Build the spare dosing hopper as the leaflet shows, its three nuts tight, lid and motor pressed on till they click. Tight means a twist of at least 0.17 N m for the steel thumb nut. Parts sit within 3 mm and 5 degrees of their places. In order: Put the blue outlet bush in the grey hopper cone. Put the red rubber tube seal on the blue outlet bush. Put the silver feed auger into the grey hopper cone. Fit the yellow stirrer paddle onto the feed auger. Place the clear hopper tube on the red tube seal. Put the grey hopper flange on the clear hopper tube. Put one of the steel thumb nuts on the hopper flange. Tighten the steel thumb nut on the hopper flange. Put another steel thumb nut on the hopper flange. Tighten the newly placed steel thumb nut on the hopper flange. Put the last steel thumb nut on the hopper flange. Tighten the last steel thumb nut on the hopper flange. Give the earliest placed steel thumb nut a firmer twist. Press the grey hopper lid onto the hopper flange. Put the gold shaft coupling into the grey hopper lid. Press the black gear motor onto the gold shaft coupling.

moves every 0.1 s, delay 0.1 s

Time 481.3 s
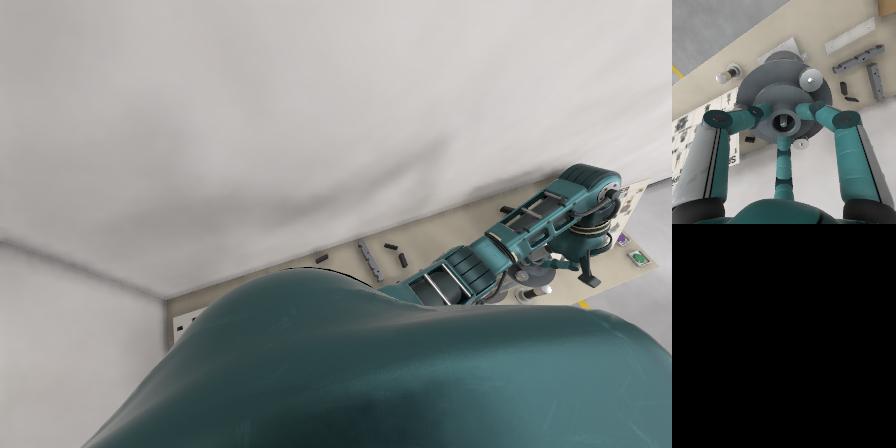C562 R621647304501600501422500563033t500475652i521512651m478513652e554611282 E480562

R500513500
R500514499
R500516499
R500518499
R500519499
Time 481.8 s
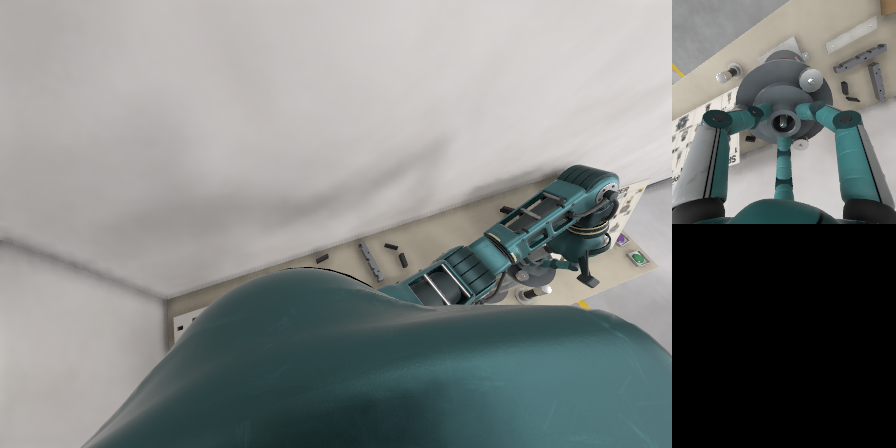C562 R621648305501600501422500563033t500475651i521512651m478513652e555611282 E480562

R500521499
R500522499
R504502502500500501500
hold
R504503502500500500500
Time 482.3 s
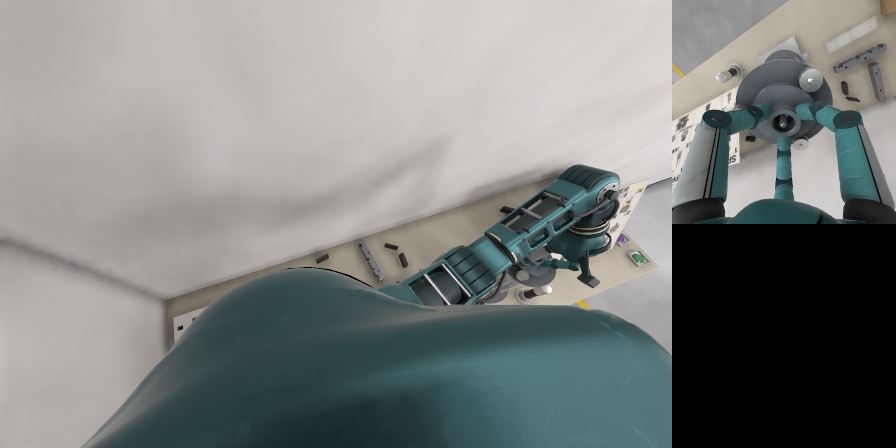C562 R621648304501600501422500563033t500476651i522512651m478513652e554611282 E480562

hold
hold
hold
R502501501
R502501501500500500500
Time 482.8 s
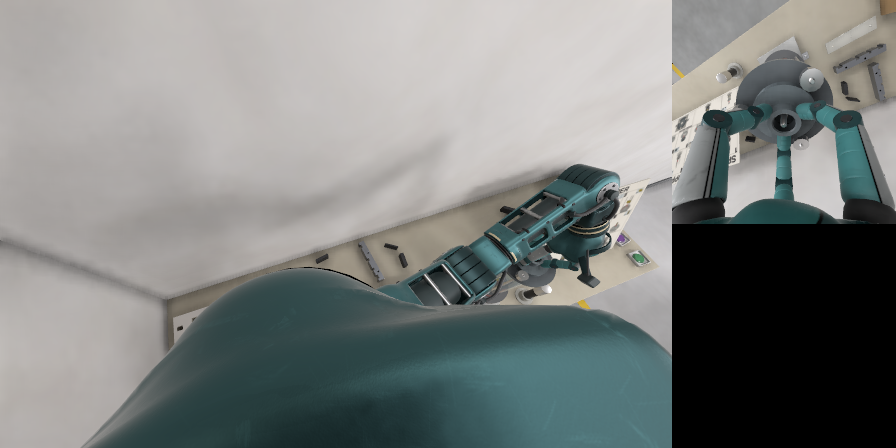C562 R621648304501600501422500563033t500476651i522512651m478513652e554611282 E480562

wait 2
Rt500511496i485492494m515491493
Rt500504499i495497498m505497498
Rt500499500i501500500m499500500
Rt500499500
R502502501t500498500i501501500m499501500
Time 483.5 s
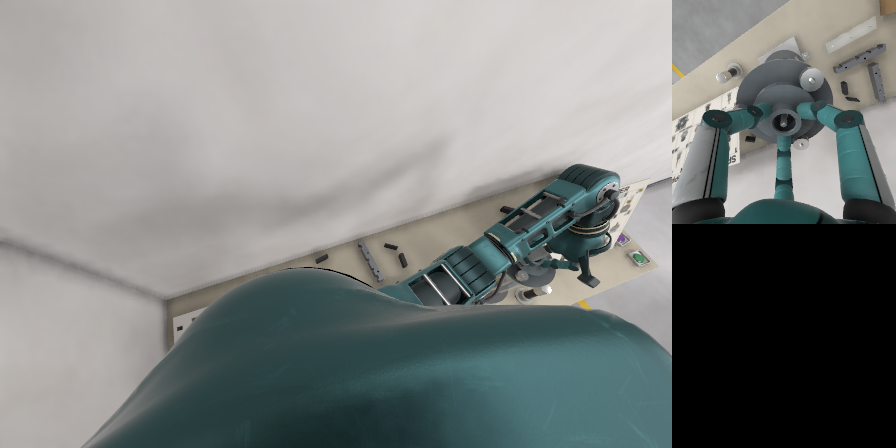C562 R620648304501600501422500563036t500474652i523513651m477513652e554611281 E480562

Rt500498500i501501500m498501500
Rt500494500i505503500m494503500
Rt500490500i508504501m492505500
Rt500489500i509505501m492505500
Rt500491501i508505502m493504501
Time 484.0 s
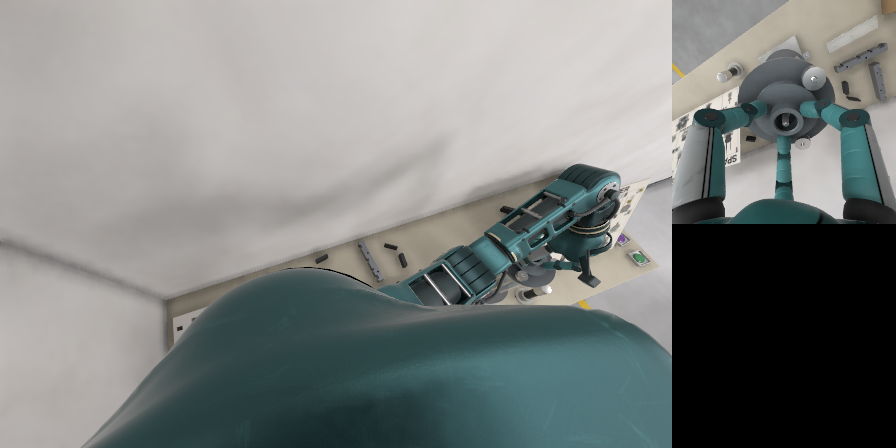C562 R621648304501600501422500563049t500466652i527516651m471517652e553611281 E480562

Rt500498501i508505502m498501501
Rt500502501i508504502
Rt500503500m501499500
Ri507504502
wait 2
R499491500t500505500i498499501m505497500
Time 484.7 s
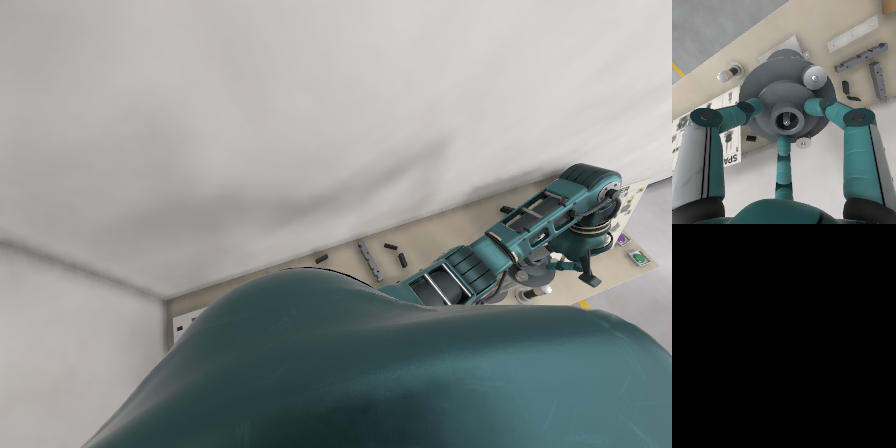C562 R621647304501600501422500563057t500463652i532518652m468518652e553611281 E480562

R497479500499499500500t500511500i492495501m509495500
R487474501497495499500i489494500m509495500
R474479501495491499500t500505500i495497499m504498500
R460491501493487500500i498499499
R450502502491485501500t500506498i492495497m508496497
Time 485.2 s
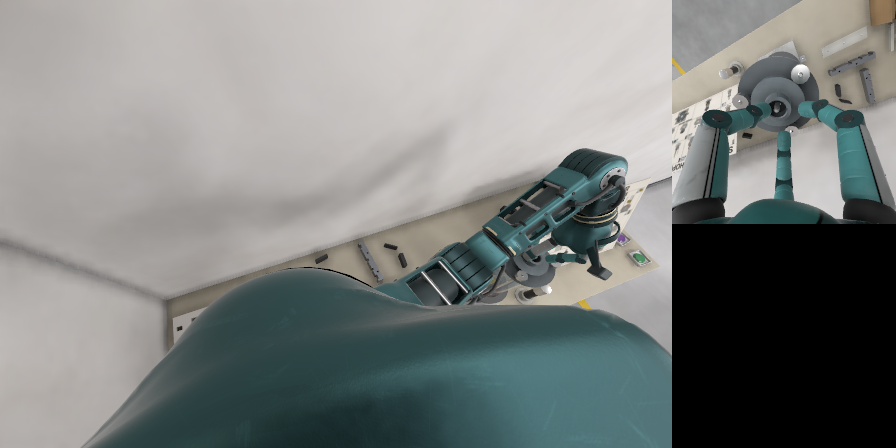C562 R615639305502600498418503557038t500474652i524514653m477513652e551612283 E480562

R446511503491484501500t500501500i498499500m502499500
R446517503492484501500t500504499i496498499m505497499
R447521502492485501500t500498501i502501501m498501501
R449522501493486501500m498501501
R449522501494486502500
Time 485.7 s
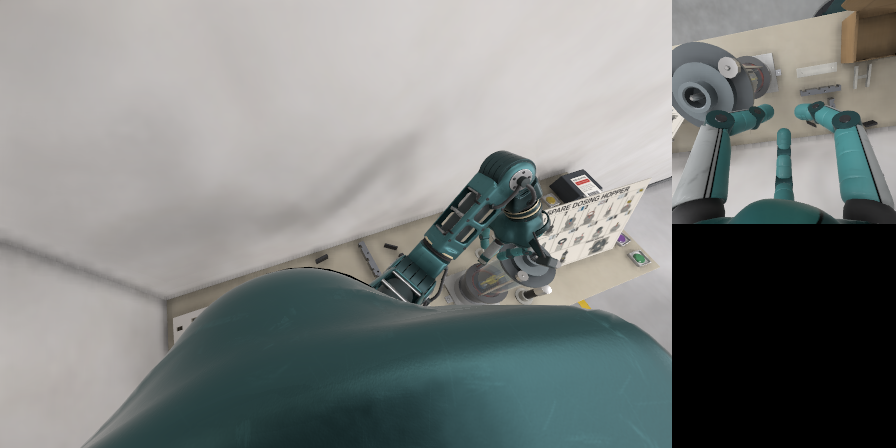C562 R588644305505599484405510531029t500477652i520512651m481511651e532628282 E480562

R449522501494487502500
R448523501494487502500
R449523501494486502500
R449523500494486502500
R449523500495486502500
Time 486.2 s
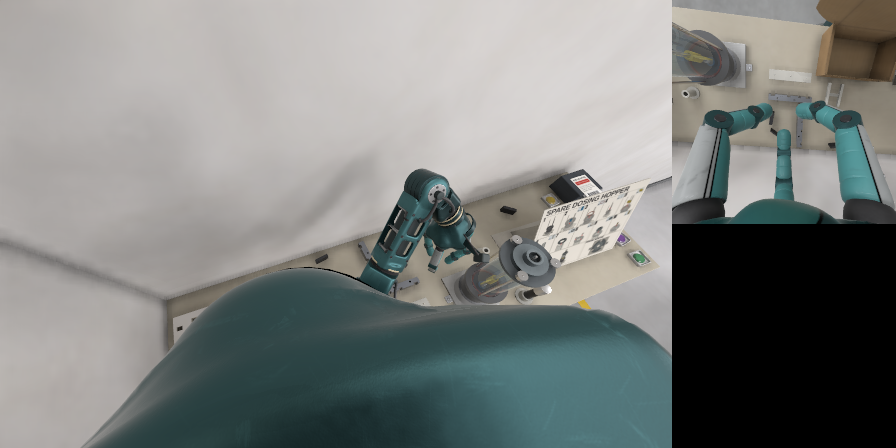C562 R561656306508596474401510505033t500475652i522513652m479512652e512639274 E480562

R449524500495485502500
R450524500496485503500
R450524499496485503500
R450524499496485503500
R449524499496485503500
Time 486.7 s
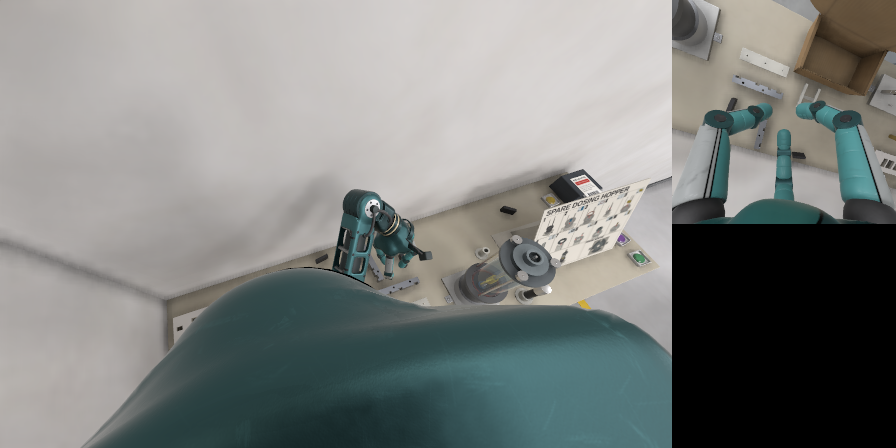C562 R535668305513594469403506477033t500475652i522513652m479512652e498645261 E480562

R449524499497485503500
R449525497497484503500
R449525496497484504500
R449523494497485504500
R449522492498485504500
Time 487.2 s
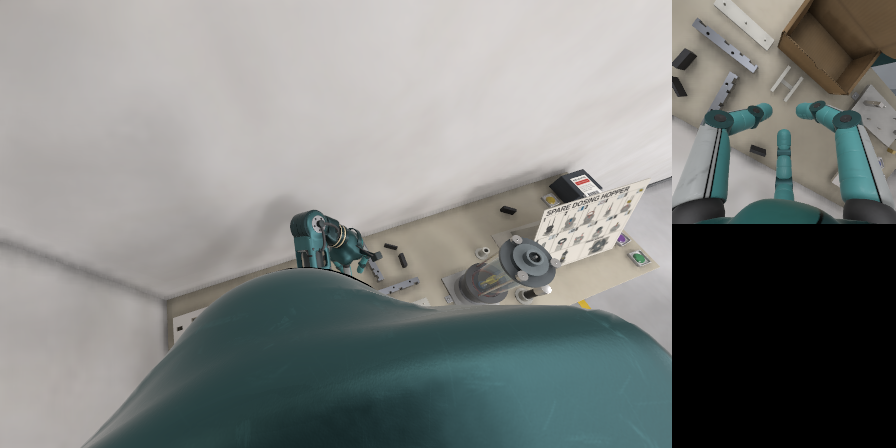C562 R508681304520592467414500449033t500475652i522513652m479512652e493646251 E480562

R449522490499485504500
R449521488499485504500
R449519486499486504500
R449518484499486505500
R450517482500485505500
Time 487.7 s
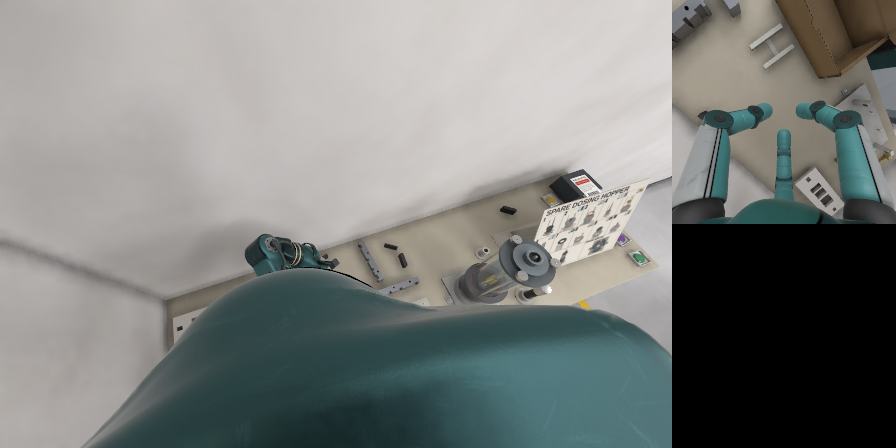C562 R481692298524592471431495428033t500475652i522513652m479512652e492646248 E480562

R450517479501485505500
R451517477501485506500
R452516475501485507500
R453516473502484508500
R455516471503483509500
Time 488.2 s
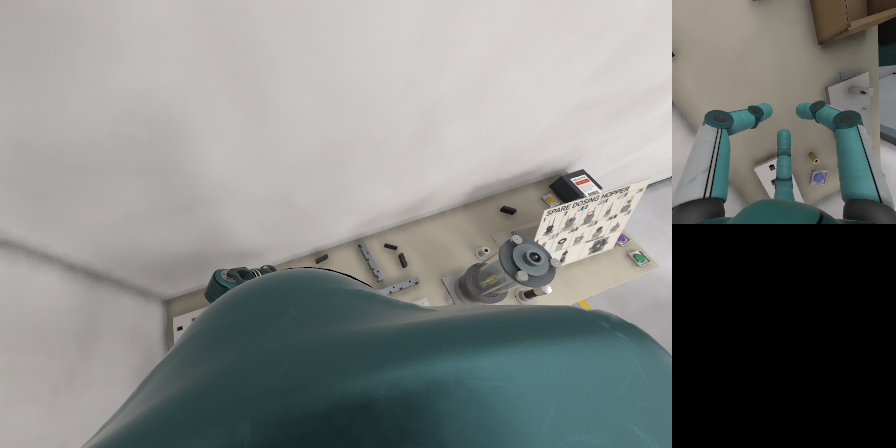C562 R456701286524595479455492411033t500475652i522513652m479512652e490646247 E480562

R457516471504483509500
R459516470504484510500
R460516471503485511500
R461516471503484511500
R462515471504485510500
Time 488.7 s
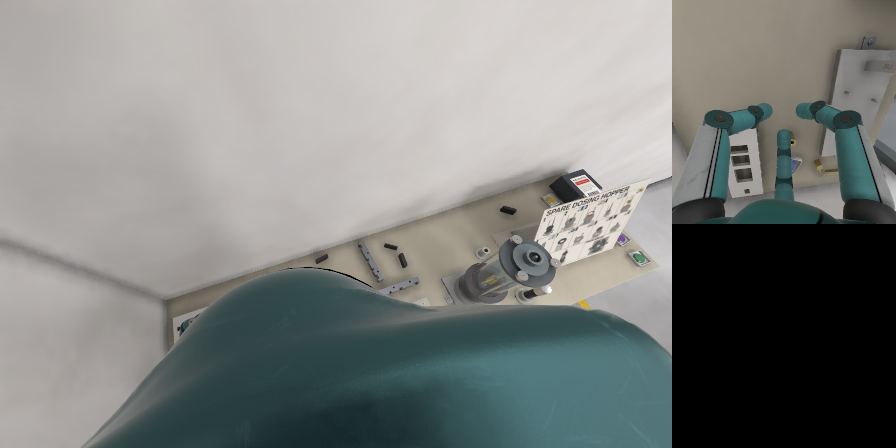C562 R434710271514599492485494401033t500475652i522513652m479512652e488646245 E480562

R464513472503486510500
R471510478502488508500
R479508484502491506500
R488504492
hold
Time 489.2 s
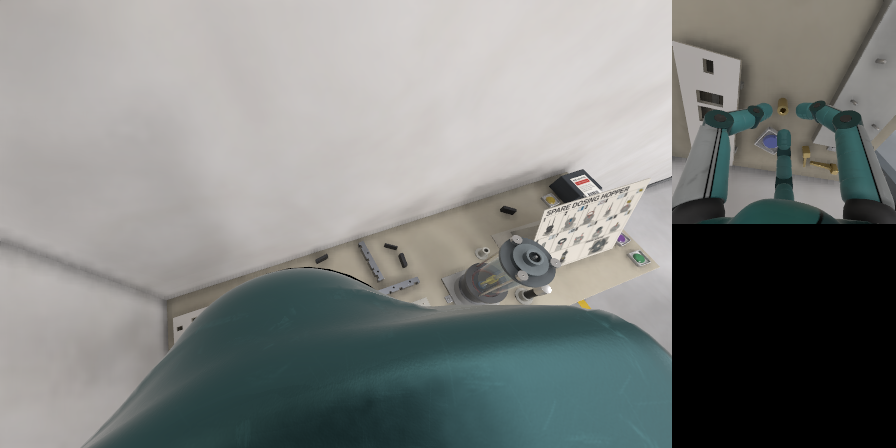C562 R418716258501600500510500400033t500475652i522513652m479512652e483646244 E480562

hold
R500500500
R500502500
R500511500
R500521501
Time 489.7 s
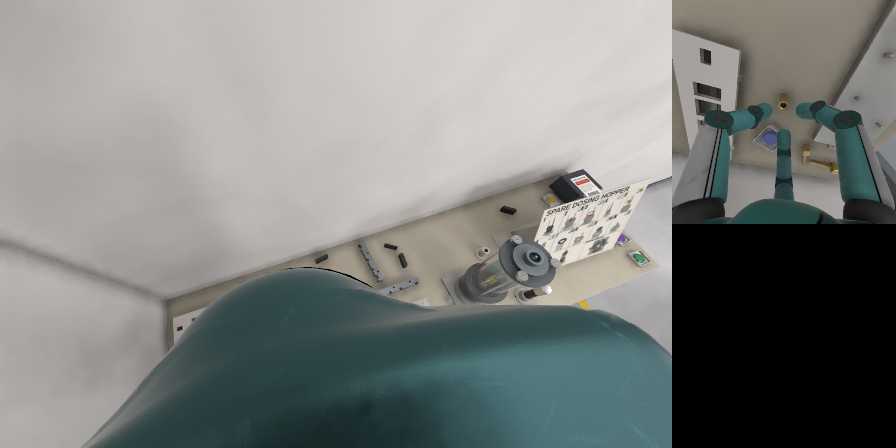C562 R416717258500600500510500401033t500475652i522513652m479512652e483646243 E480562

R500525501
R500522501
R500513500
R500505500
R500500500500499501500
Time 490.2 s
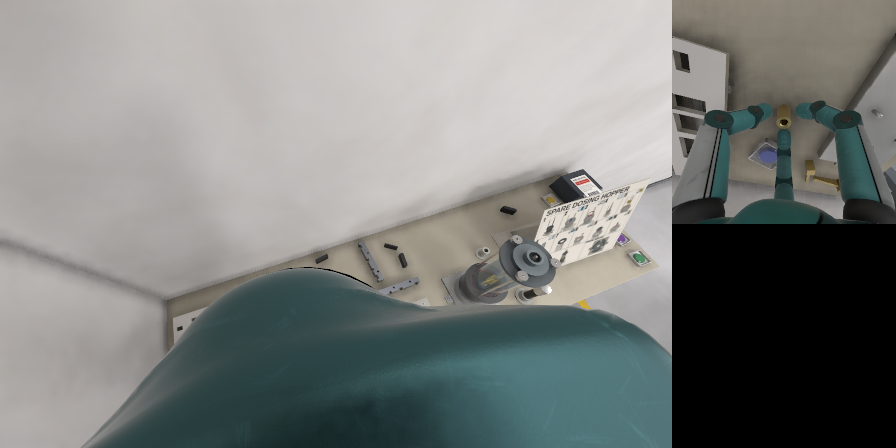C562 R417727258500600500510500401033t500475652i522513652m479512652e479645243 E480562

hold
hold
Rt500503500i499499500m502499500
Rt500505500i497498500m504498500
Rt500505500m504497500
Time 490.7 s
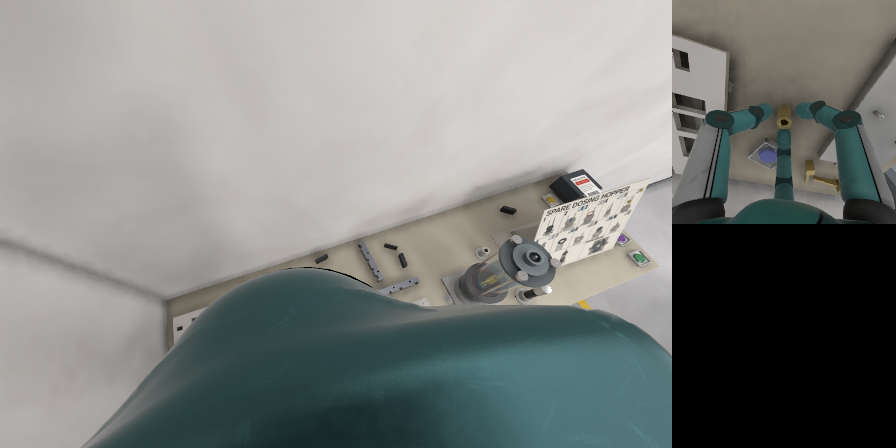C562 R416727258499600500511500401031t500477652i521512652m479512653e480645243 E480562

Rt500505500i497498500m504497500
Rt500505500i497498500m504497500
Rt500505500i497498500m505497500
Rt500505500i496498500m505497500
Rt500505500i496498500m505497500
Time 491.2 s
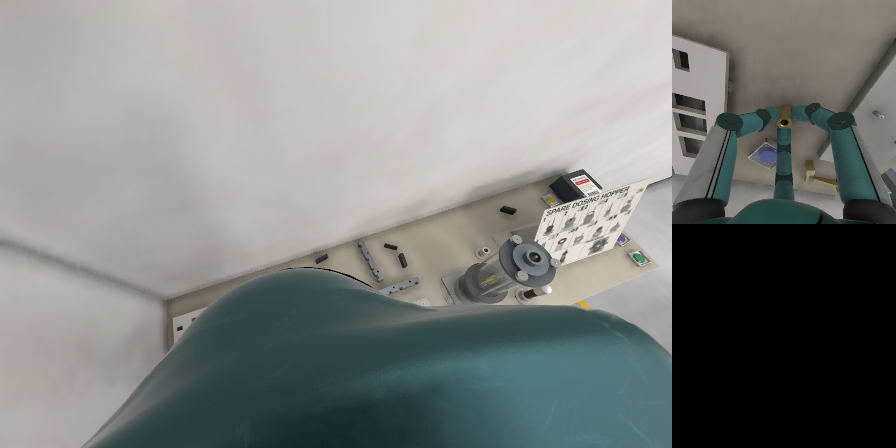C562 R416727258500600500511500401018t500485653i517510652m486508653e480645243 E480562

Rt500499500m500500499
Rt500503498i497498498m504498497
Rt500507496i492496495m510495494
Rt500509496i491495495m511494495
R500500500
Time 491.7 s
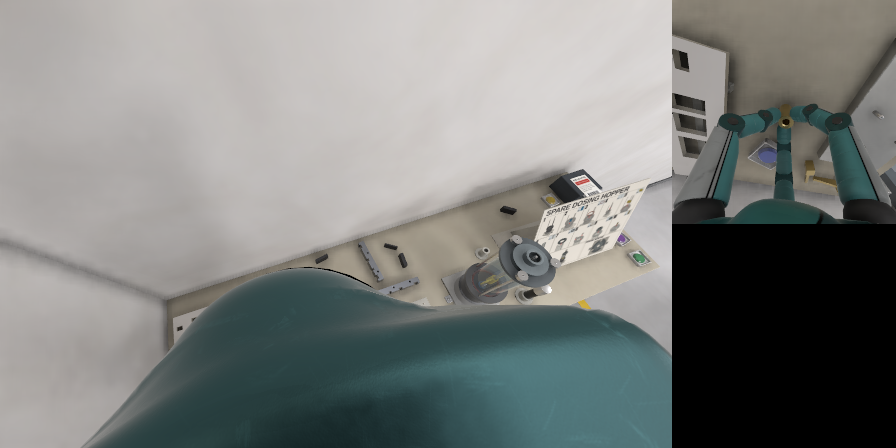C562 R416727258500600500511500401013t500487652i515508652m488507652e480645243 E480562

Rt500507497
hold
hold
R500488501
R500474502501501499500i490494495
R500462506504502497500t500508496m510494494
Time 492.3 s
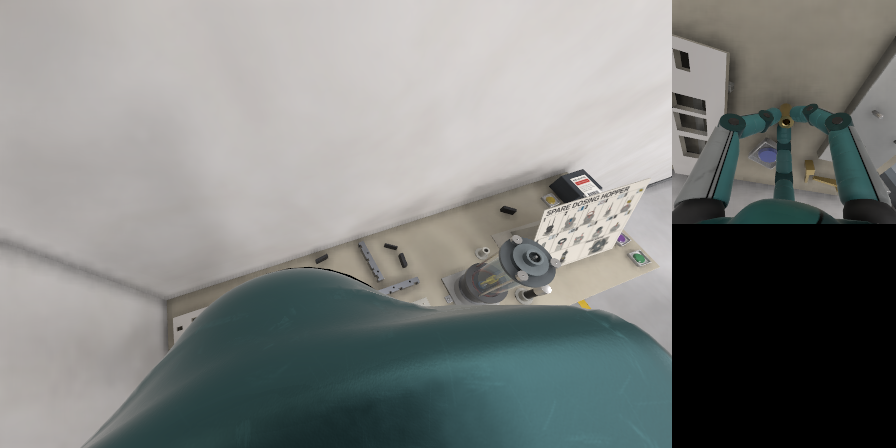C562 R416726258500600500511500401012t500487652i515509652m488507652e481645243 E480562

R501455511508502496500i489493494m512493493
R501450515510503495500t500510495i487493493m513493492
R502448518510503494500m513493493
R502447519510503494500
R502447520511503495500
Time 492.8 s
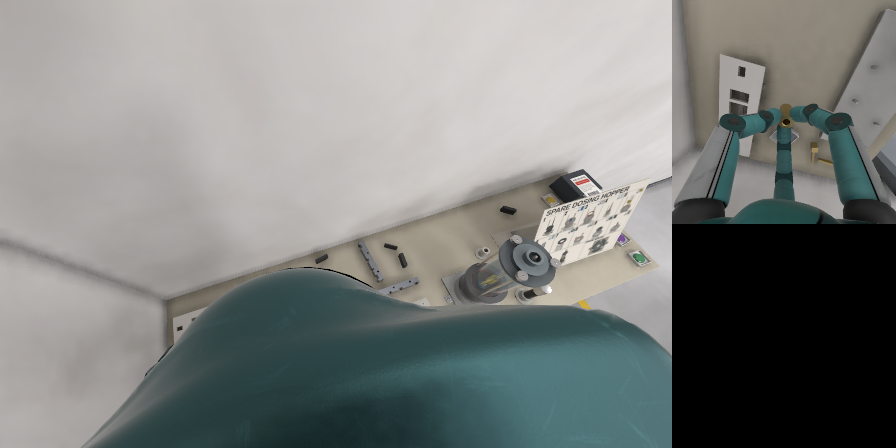C562 R417702265506599513507512401011t500488652i515508652m489506652e481645243 E480562

R501447520512502495500
R501448520512501495500
R501449521512501495500
R502448522512502495500
R504450524511503495500
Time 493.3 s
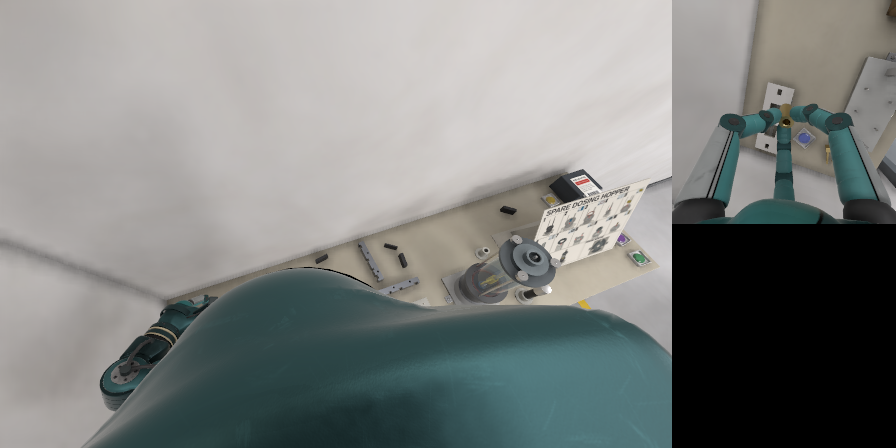C562 R418674276515594532506532405011t500488652i515508652m489506652e474644243 E480562

R506452526509505496500
R510456529506506497500
R513461531504507498500
R512471527502507499500
R510480520501505499500
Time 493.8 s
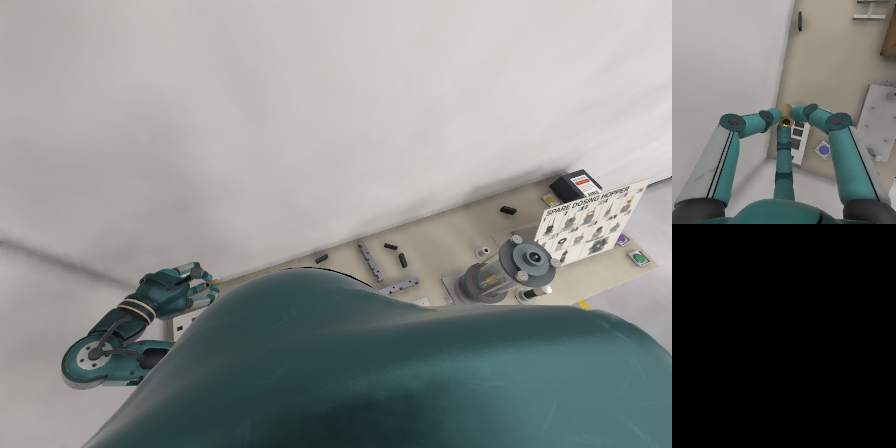C562 R423650290524587542499544410011t500488652i515508652m489506652e465641246 E480562

R506490511
hold
hold
R500500499500501500500
hold
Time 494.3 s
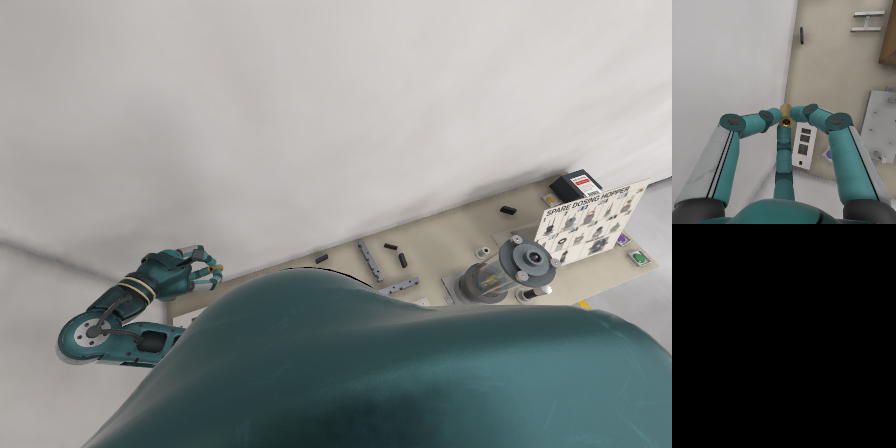C562 R426644296526587542496544410011t500488652i515508652m489506652e463640248 E480562

R500500500500500500500
hold
R500500500 B498500505
B493500513
B488500523
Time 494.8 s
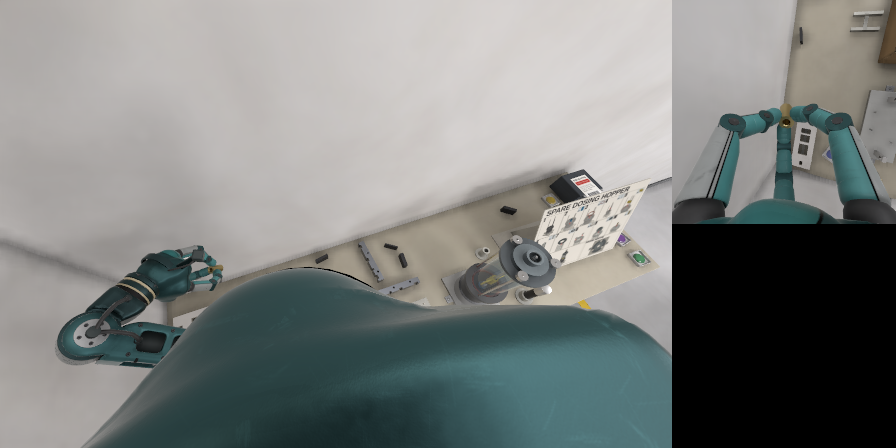C562 R426645295527587541495544410011t500488652i515508652m489506652e463640248 E480562

B483500531
R500499497 B479499541
B475499549
B471498556
R500499499i487492492m513494493 B467498562
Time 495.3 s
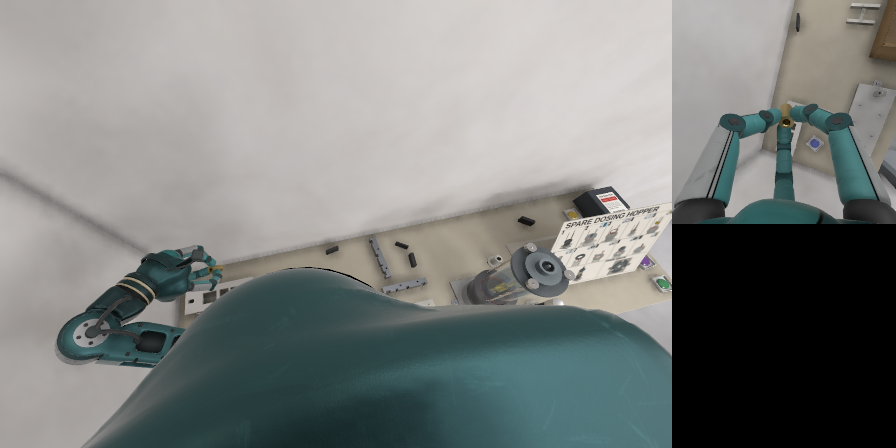C562 R425645295527587541495544410011t500488652i515508652m489506652e463640248 E480562

B463498569
Ri487492493m513494493 B461497573
Ri487492493m513494493 B459497578
Ri487492493m513494493 B458497580
R501500500i487492493m513494493 B456497582
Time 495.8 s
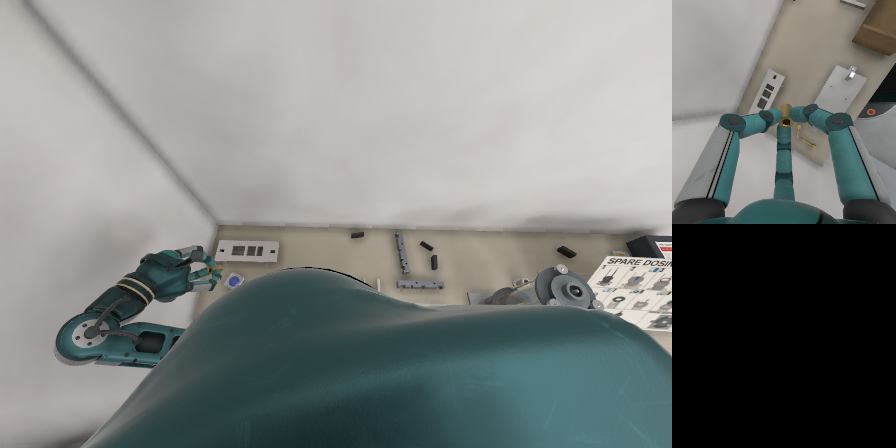C562 R425644295527587541495544410011t500488652i514508651m489506652e463640248 E480562

Ri487492493m513494493 B456496584
Ri487492493m513494493 B456496584
Ri487492493m513494493 B457496581
Ri487492493m513494493 B458497578
Ri487492493m513494493 B459497576
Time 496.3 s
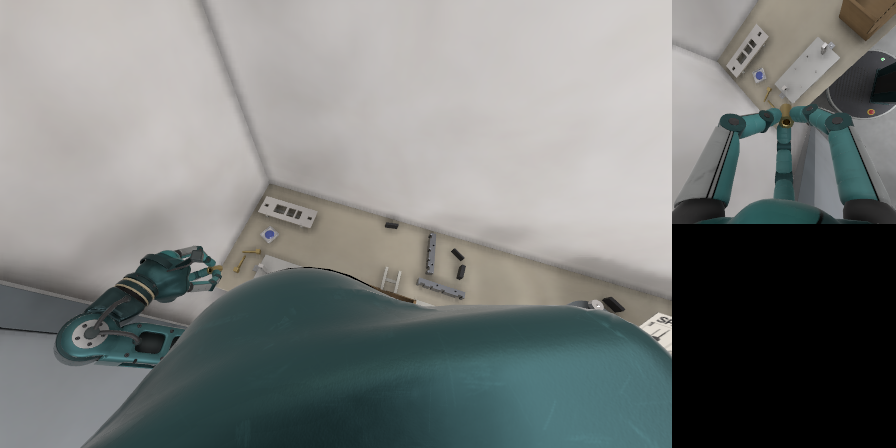C562 R425645295527587542495544410011t500488652i515508651m489506652e463640249 E480562

Ri487491493m513494493 B462497572
Ri487491493m513494493 B465497567
Ri487491493m513494493 B468498560
Rm513494493 B471498552
Rm513494493 B476498545
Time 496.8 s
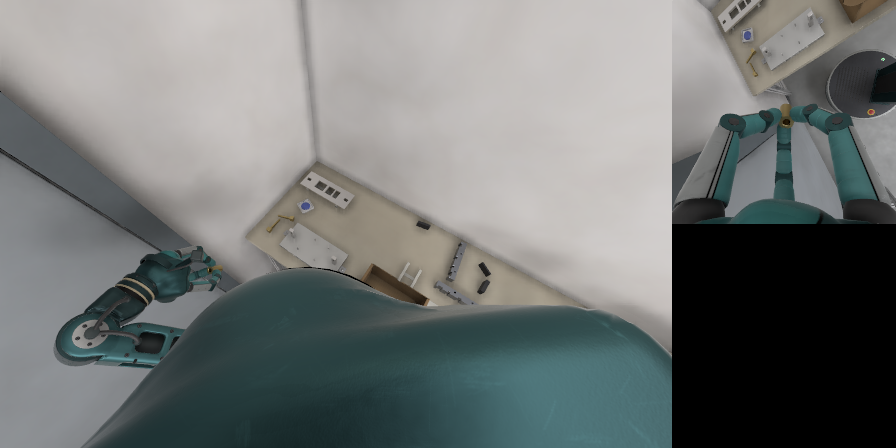C562 R425644295527587542495544410011t500488652i515508652m489506652e463640249 E480562

R501500502i487491492m513494493 B480499538
Ri487491492m513495493 B485499529
Rt501509495i487491492m513495493 B489499521
Rt501509495m513495493 B494499512
R500500502i487491493m513495494 B498499502
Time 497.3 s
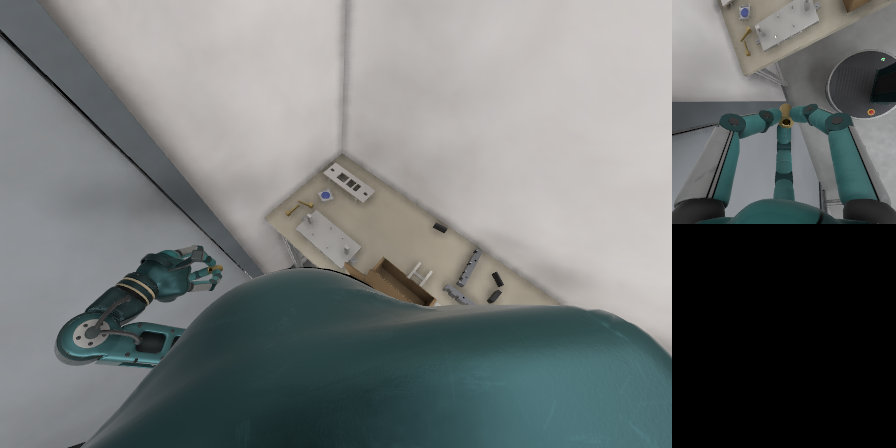C562 R425644295527587542495544410011t500488652i514508651m489507652e463640249 E480562

Rt501509496i487491493m513495494 B497499493
Rt501509496i487491493m513495493 B493499485
Rt501509496i487491493m513494493 B488499475
R502499498i487491493m513494493 B484500464
Rt501509495i487491492m513495493 B480500454
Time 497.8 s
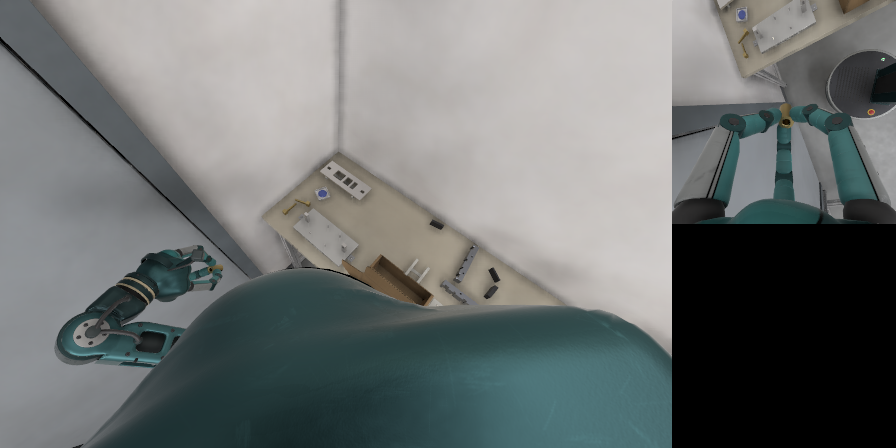C562 R426645295527587541495544410011t500488652i514508652m489507652e463640247 E480562

Rt501509495i487491492m513495493 B477500446
Rt501509495i487491492m513495493 B474501438
R500500501t501509496i487491493m513495493 B470502429
Rt501509496i487491493m513495493 B467502423
Rt501509496i487491493m513495493 B465502419
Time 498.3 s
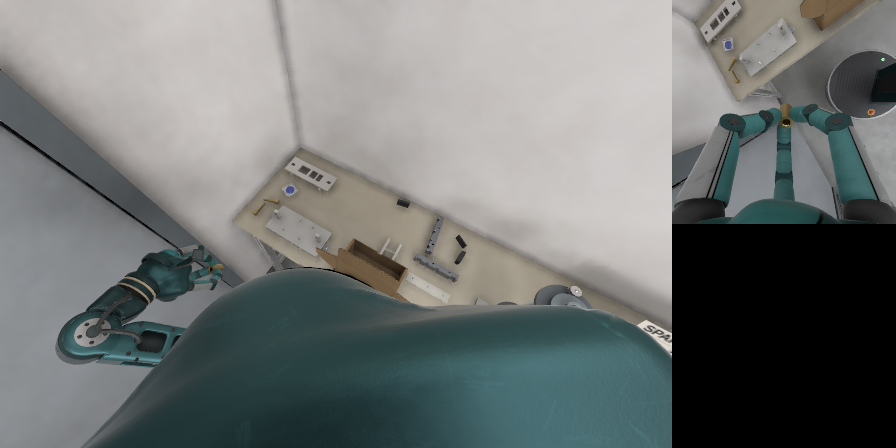C562 R426645295527587541495544410011t500488652i514508652m489507652e463640248 E480562

Rt501509495i487491492m513495493 B464503415
Rt501509495i487491492m513495493 B462503411
Rt501509495i487491492m513495493 B461504410
Ri487491492m513495493 B460504409
Ri487491492m513495493 B460504411
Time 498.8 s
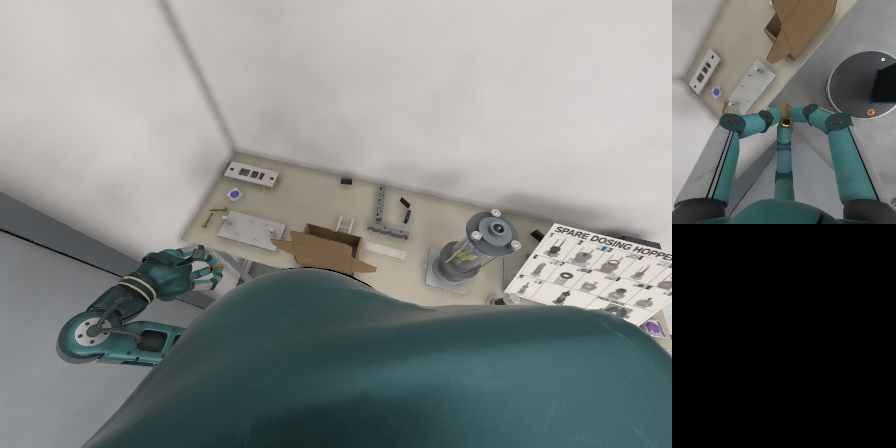C562 R426644296527587541495544410011t500488652i514508652m489507652e463640248 E480562

Ri487491492m513495493 B460504412
Rt501509496i487491493m513495493 B461504414
Rt501509496i487491493m513495493 B462504417
Ri487491492m513495493 B464504422
Rt501509495i487491492m513495493 B467504428
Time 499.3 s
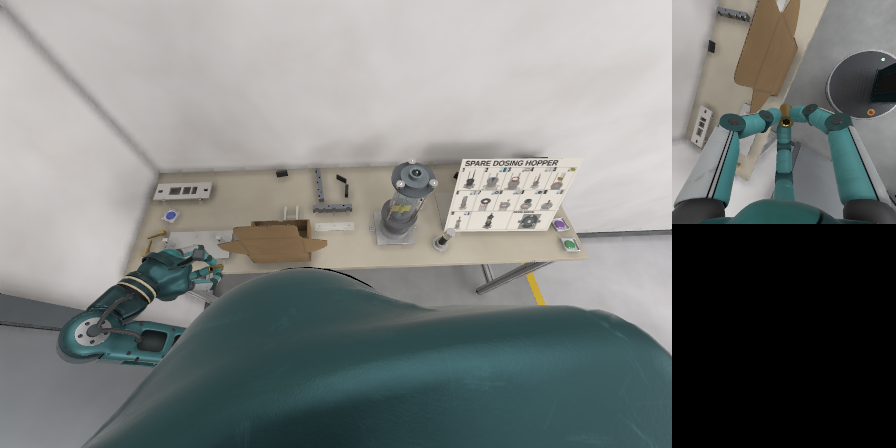C562 R426644296527587541495544410011t500488652i514508652m489507652e463640249 E480562

Rt501509495i487491492m513495493 B469503435
Rt501509495i487491492m513495493 B471503442
Rt501509496i487491492m513495493 B474503448
Rt501509496i487491492m513495493 B478502455
R499500500i487491492m513495493 B482502465
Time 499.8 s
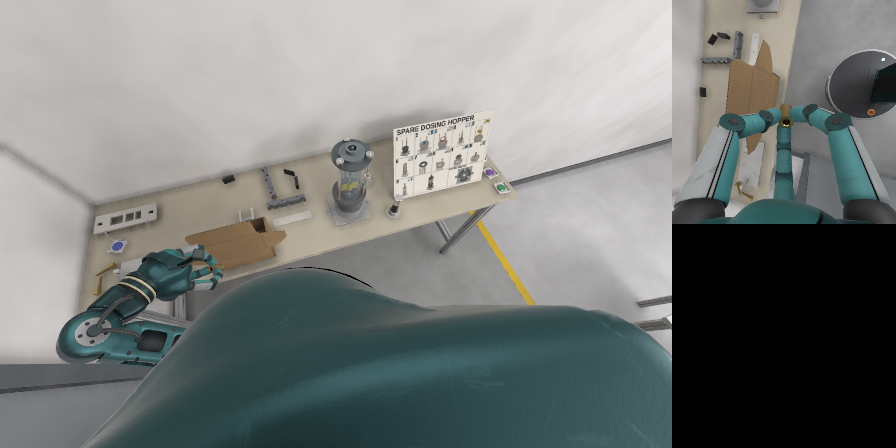C562 R426644296527587541495544410011t500488652i514508651m489507652e463640249 E480562

Rt501509495i487491492m513495493 B486502472
Rt501509495i487491492m513495493 B490502479
Rt501509495i487491492m513495493 B494502487
R499500500i487491492m513495493
Ri487491492m513495493
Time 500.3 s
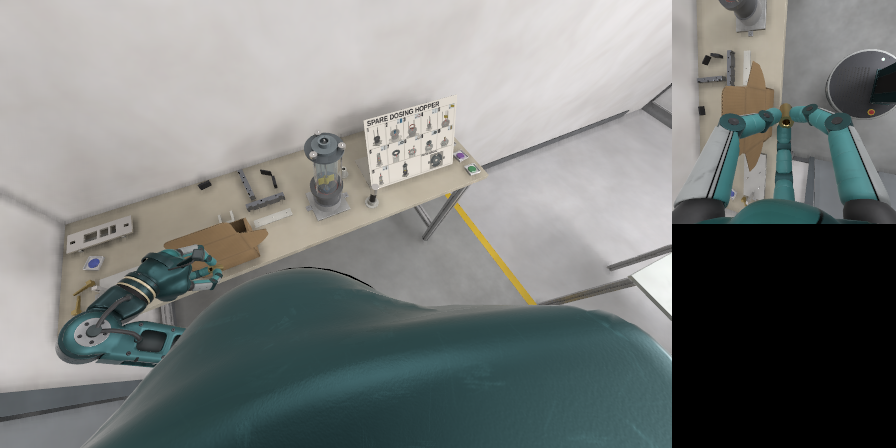C562 R426644296527587541495544410011t500488652i514508651m489507652e463640249 E480562

Rt501509496i487491492m513495493
Rt501509496i487491492m513495493
Ri487491492m513495493
Rt501509495i487491492m513495493
Rt501509495i487491492m513495493
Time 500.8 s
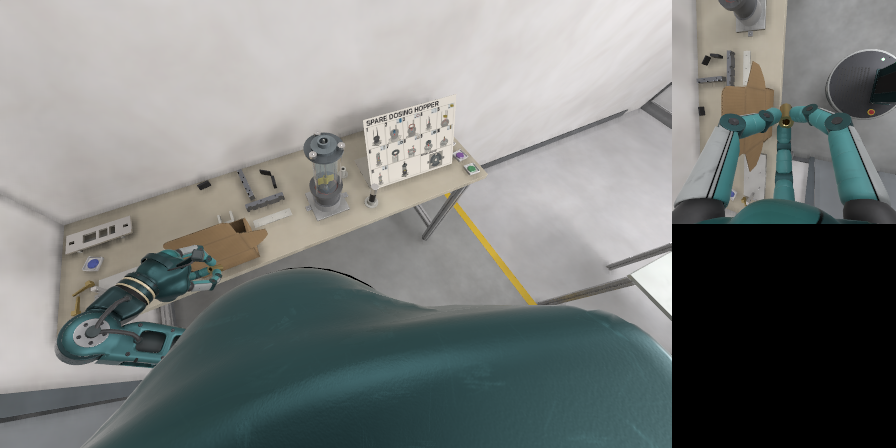C562 R426644295527587541495544410011t500488652i514508651m489507652e463640248 E480562

Rt501509495i487491492m513495493
Rt501509496i487491493m513495494
Rt501509496i487491492m513495493
Rt501509496i487491492m513495493 B500500500
R505498508499501501500t501509496i487490492m513495493
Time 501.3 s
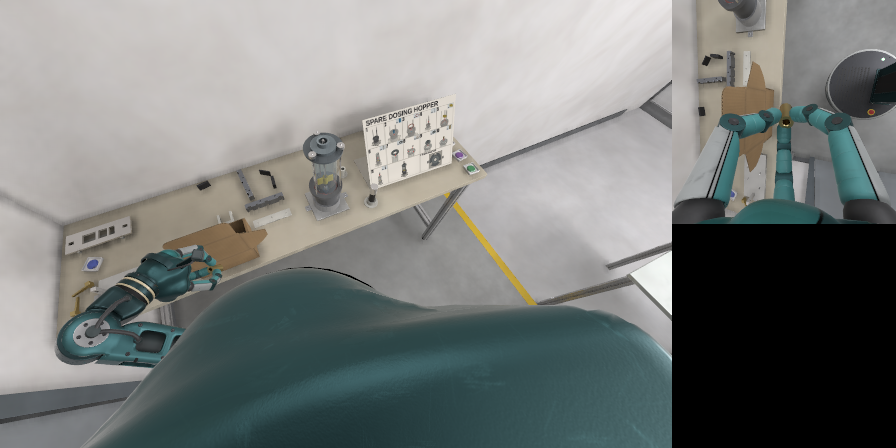C562 R425644295527587541495544410011t500488652i514508651m489507652e463640248 E480562

R511497519498503501500t501509495i487491492m513495493
R517495533497505502500t501509495i487491492m513495493
R522494543496506503500t501509495i487491492m513495493
R526493548496507504500t501509496i487491492m513495493
R527492549496507504500t501509496i487491492m513495493
